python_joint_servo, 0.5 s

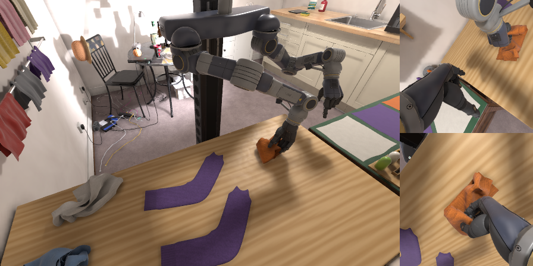R joints -22 91 -124 53 102 -85 -26, 445 24 827, 13 -86 -50, -7 50 -87, 11, tips 16 36 123, 21 61 124, 4 62 124, -12 59 122, -28 60 110. L joints 85 57 -68 110 75 -83 -18, 424 320 923, 0 0 -100, -85 52 0, 70, tips 15 12 123, 15 -103 125, 6 -43 74, -10 -40 66, -22 -39 60. Torso joints 529. Base. Camera 836 -507 1449, -67 31 -67, 44 90 -3
right.servo_j([-0.389, 1.594, -2.163, 0.923, 1.784, -1.478, -0.454])
right.gripper.move(0.011)
right.move_thumb(0.016, 0.036, 0.123)
right.move_index(0.021, 0.061, 0.124)
right.move_middle(0.004, 0.062, 0.124)
right.move_ring(-0.012, 0.059, 0.122)
right.move_little(-0.028, 0.060, 0.110)
left.servo_j([1.490, 0.996, -1.194, 1.924, 1.303, -1.451, -0.311])
left.gripper.move(0.070)
left.move_thumb(0.015, 0.012, 0.123)
left.move_index(0.015, -0.103, 0.125)
left.move_middle(0.006, -0.043, 0.074)
left.move_ring(-0.010, -0.040, 0.066)
left.move_little(-0.022, -0.039, 0.060)
torso.move(0.529)
base.move(0.000, 0.000, 0.000)

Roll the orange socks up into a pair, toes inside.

right.servo_j([-0.404, 1.581, -2.162, 0.902, 1.779, -1.477, -0.456])
right.gripper.move(0.000)
right.move_thumb(0.016, 0.043, 0.121)
right.move_index(0.021, 0.056, 0.123)
right.move_middle(0.004, 0.061, 0.124)
right.move_ring(-0.012, 0.058, 0.122)
left.move_index(0.015, -0.106, 0.124)
left.move_little(-0.021, -0.039, 0.060)
